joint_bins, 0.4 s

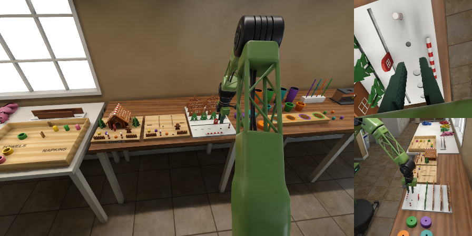R joints 14 45 98 0 37 76, 869 -206 69, 0 0 -100, -100 0 0, 24. Torso joints 615. Base. Camera 27 185 757, 80 -9 -60, -11 -99 0

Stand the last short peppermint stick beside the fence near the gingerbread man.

141 133 116 128 134 115 58 128 128 128 128
